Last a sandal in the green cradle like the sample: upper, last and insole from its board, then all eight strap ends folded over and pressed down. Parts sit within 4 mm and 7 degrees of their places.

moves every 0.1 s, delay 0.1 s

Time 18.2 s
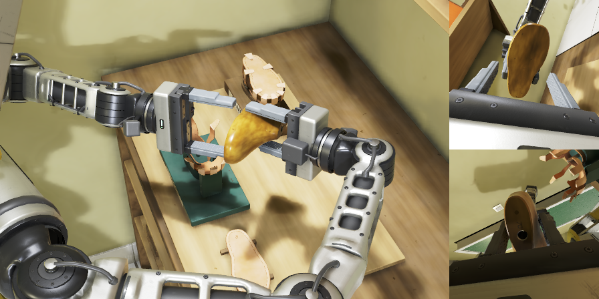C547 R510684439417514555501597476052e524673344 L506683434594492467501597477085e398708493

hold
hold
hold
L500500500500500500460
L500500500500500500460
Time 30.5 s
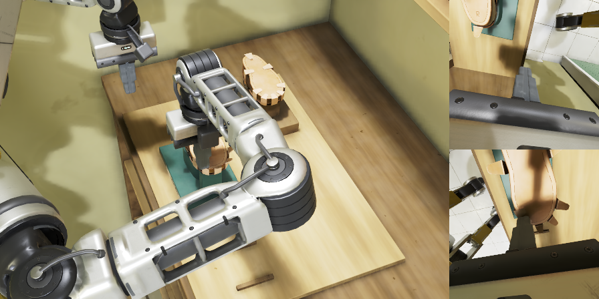C547 R490717444500600500593500536000e517654378 L455703480500600499406499465000e389660507

R533481515
R542487521
R543502521
R527513513
R505515504
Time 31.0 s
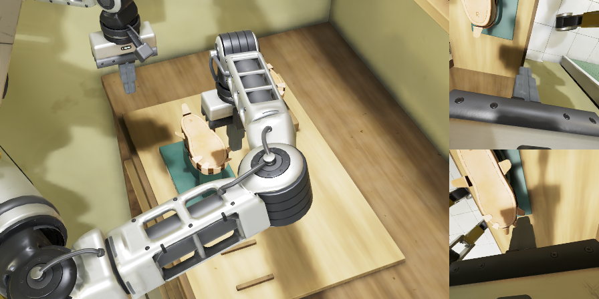C547 R507712452500600500593500536000e516655381 L455703480500600499406499465000e389660507

R482504498
R468494496
R471499497
R482510498
R493510499
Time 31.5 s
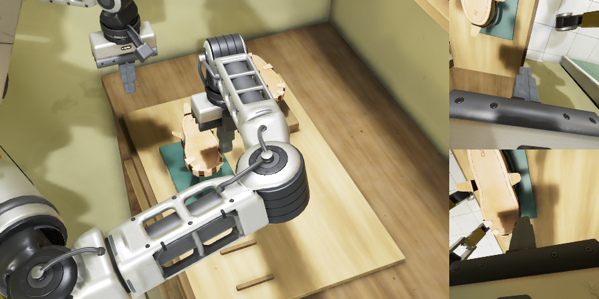C547 R500715452500600500593499536000e516655382 L455703480500600499406499465000e389660507

R500501500
R504491497
R510481492
R522487485
R528502480
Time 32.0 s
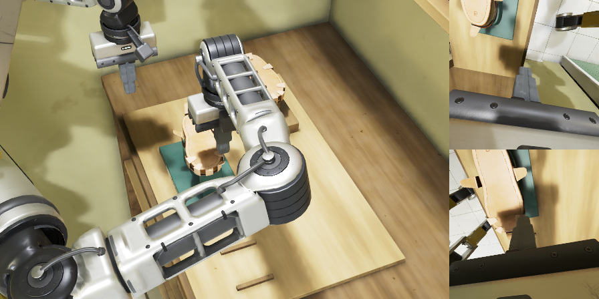C547 R500712451500600500593500536000e516654380 L455703480500600499406499465000e389660507

R519513486e506502486
R502514496e502504496
R482503503e498501506
R470494505e495494510
R474499504
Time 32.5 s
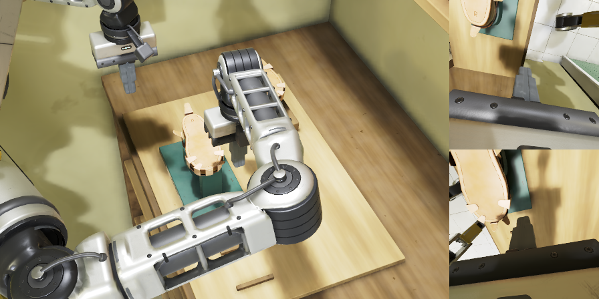C547 R504716446500600500593500536000e519655375 L455703480500600499406499465000e389660507

R484510503
R492512500
R498505497
R500491493
R500482485
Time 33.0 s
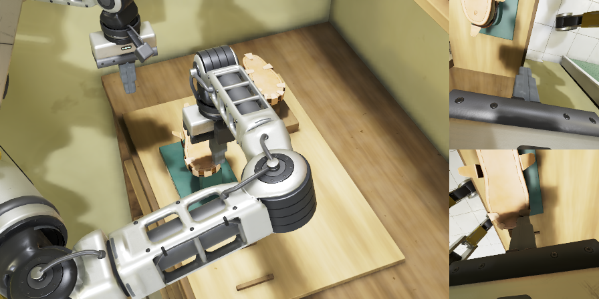C547 R497716447501600501593499536000e518654378 L455703480500600499406499465000e389660507

R500487473
R500502465
R500512477
R499515497
R493505515
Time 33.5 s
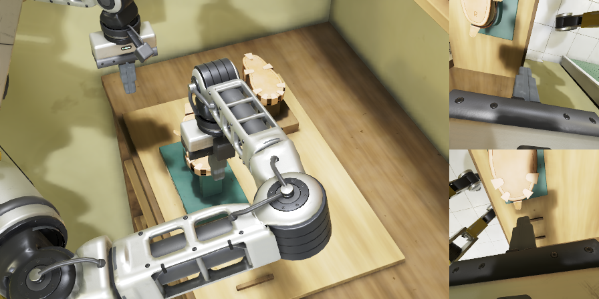C547 R497714435500600501593500536000e521653367 L455703480500600499406499465000e389660507

R489494526
R491499523
R495510514
R501510506
R505500503
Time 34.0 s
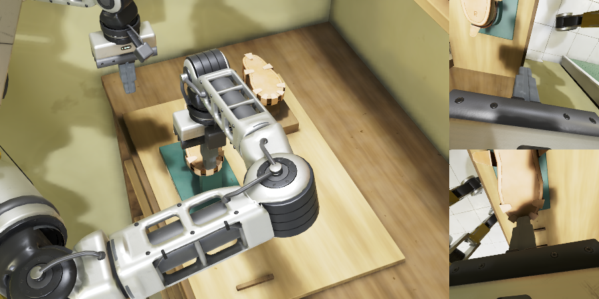C547 R493717444500600500593500536000e518655376 L455703480500600499406499465000e389660507

R504486503
R502472501
R500477500
hold
R500500500
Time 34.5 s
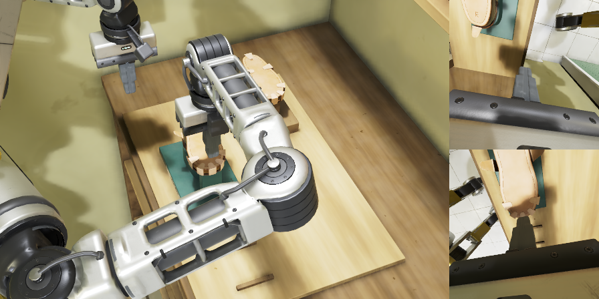C547 R495709445500600500593500536000e518651376 L455703480500600499406499465000e389660507

hold
R502499498500500500540 L501500499
R509496489500500500540 L505503494
R518492478500500500540 L511507486
R527488467500500500540e509494462 L520512475e526498495
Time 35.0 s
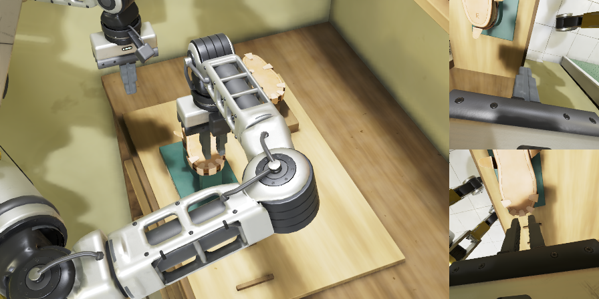C547 R496708443500600500593500536031e518651374 L456704479500600499406499465000e390660507

R532485461500500500540e508494455 L527516468501499500500e537500491
R533485459500500500520e506497454 L530518465e541504487
R533485459 L529519466
R534485459 L519518479
R534484459 L511516494
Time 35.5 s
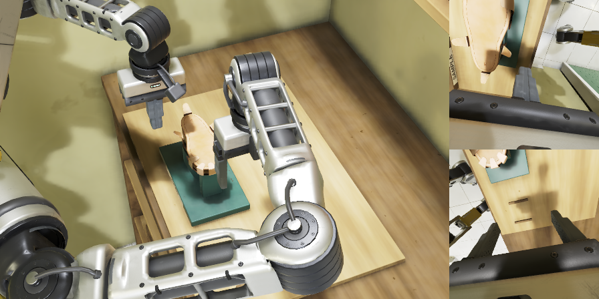C547 R513700422500600501593500536090e522650350 L470712463499600500407499464000e409662501

R533484460 L518504505
R531485462 L528494507
R526489468 L526499505
R519493477 L516511504
R510496489 L506510503
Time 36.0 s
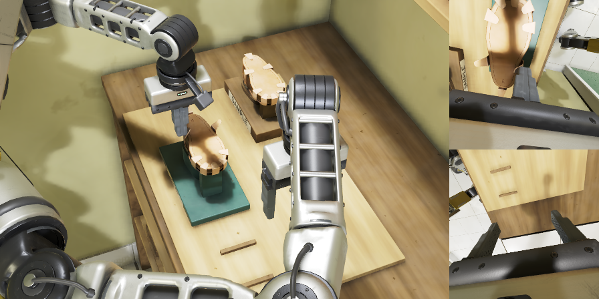C547 R530692401500600501593500536090e520652331 L481715463499600500407499464000e417664497

R503498497 L500501502
L498491508
L497480517
L495484530
L494496540e482498510
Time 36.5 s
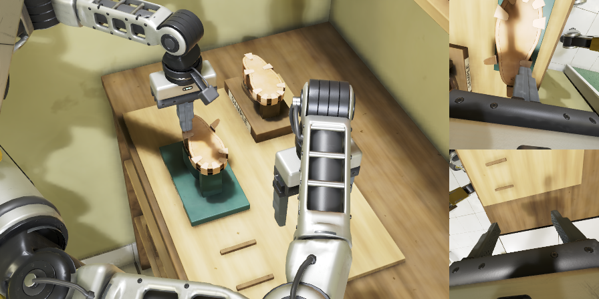C547 R532691398500600500593500536090e520652329 L482712467500600500407500464000e416663497

L493504546e481500510
L494507542e484503508
L497511524e492504504
L501513504e498506501
L506504484e509502496
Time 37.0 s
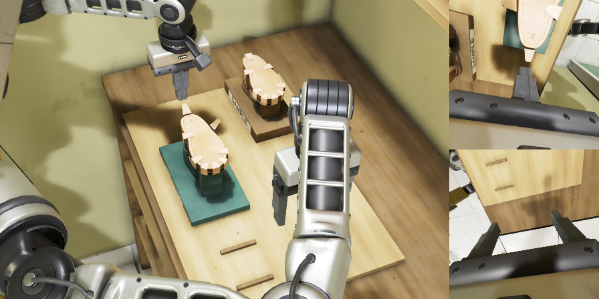C547 R532691398500600500593500536090e520652329 L479714487500600499407500464000e408663501

L511494472e516497492
L510499475e513499493
L506510485
L502510494
L503501498
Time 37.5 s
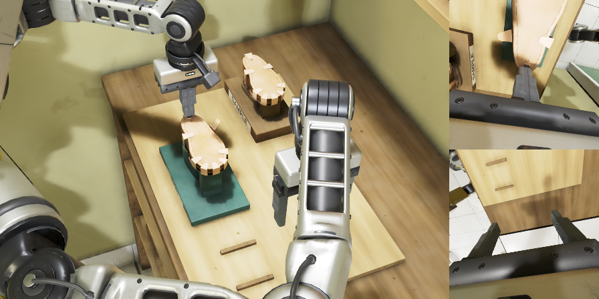C547 R532691398500600500593500536090e520652329 L483716477500600500407500464000e414664499

L515491496500500500500
L531481493
L543486492
L546502491
L530513494
